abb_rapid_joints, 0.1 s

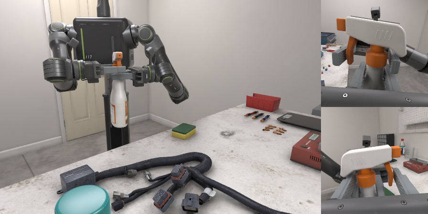R joints 52 -16 60 86 -92 -70, 524 192 277, -41 91 1, 91 41 0, 71. L joints 11 31 116 96 -51 -46, 522 166 249, 50 -86 0, -86 -50 1, 32. Torso joints 781. Camera 1280 378 361, -96 -5 -28, -6 100 1
T_ROB_R: MoveAbsJ [52.0,-15.9,60.0,85.8,-92.2,-70.4], vmax, fine, tool0;
T_ROB_R: g_MoveTo 71.2;
T_ROB_L: MoveAbsJ [11.0,30.9,115.9,95.9,-50.8,-46.4], vmax, fine, tool0;
T_ROB_L: g_MoveTo 32.0;
Set_torso [781.1];

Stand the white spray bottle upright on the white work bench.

T_ROB_R: MoveAbsJ [51.9,-15.9,60.1,85.7,-92.3,-70.2], vmax, fine, tool0;
T_ROB_L: MoveAbsJ [8.7,36.3,116.4,102.4,-48.0,-49.4], vmax, fine, tool0;
T_ROB_L: g_MoveTo 22.4;
